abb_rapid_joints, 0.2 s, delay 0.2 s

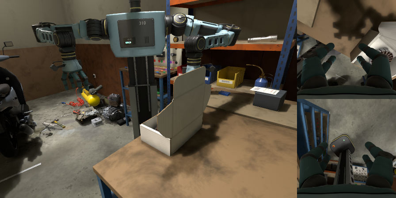R joints 110 87 -117 137 -95 84 -10, 329 -294 1030, 0 1 -100, -50 -86 0, 87, tips 19 -52 131, 19 52 132, -19 51 131, -19 -51 131. L joints 38 74 -53 133 -110 88 45, 344 260 978, 1 0 -100, 98 -18 1, 56, tips 18 36 131, 19 -36 131, -19 -36 131, -19 36 131. Torso joints 795. Base. Camera 1058 67 1257, -92 -2 -39, 0 100 -6
T_ROB_R: MoveAbsJ [110.0,87.3,-117.5,137.1,-94.6,83.9,-10.0], vmax, fine, tool0;
T_ROB_R: g_MoveTo 87.0;
T_ROB_R: Set_thumb [18.7,-51.5,131.0];
T_ROB_R: Set_index [18.6,51.7,131.6];
T_ROB_R: Set_middle [-18.6,51.0,131.4];
T_ROB_R: Set_ring [-18.6,-51.3,131.3];
T_ROB_L: MoveAbsJ [37.8,73.7,-53.2,133.0,-109.5,88.5,44.9], vmax, fine, tool0;
T_ROB_L: g_MoveTo 56.2;
T_ROB_L: Set_thumb [18.5,36.1,131.1];
T_ROB_L: Set_index [18.6,-36.4,131.2];
T_ROB_L: Set_middle [-18.6,-36.3,131.4];
T_ROB_L: Set_ring [-18.6,36.0,131.2];
Set_torso [795.1];
Set_base [0.0,0.0,0.0];

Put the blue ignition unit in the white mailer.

T_ROB_R: MoveAbsJ [110.0,87.1,-117.5,137.0,-94.6,83.9,-10.0], vmax, fine, tool0;
T_ROB_R: g_MoveTo 86.9;
T_ROB_R: Set_thumb [18.7,-51.2,131.0];
T_ROB_R: Set_index [18.6,52.0,131.5];
T_ROB_R: Set_middle [-18.6,51.4,131.4];
T_ROB_R: Set_ring [-18.6,-51.6,131.3];
T_ROB_L: MoveAbsJ [37.3,89.2,-50.0,135.6,-99.4,81.5,1.3], vmax, fine, tool0;
T_ROB_L: g_MoveTo 57.0;
T_ROB_L: Set_thumb [18.5,36.0,131.1];
T_ROB_L: Set_index [18.6,-37.3,131.2];
T_ROB_L: Set_middle [-18.6,-36.5,131.4];
T_ROB_L: Set_ring [-18.6,36.7,131.3];
Set_base [0.0,0.1,0.0];
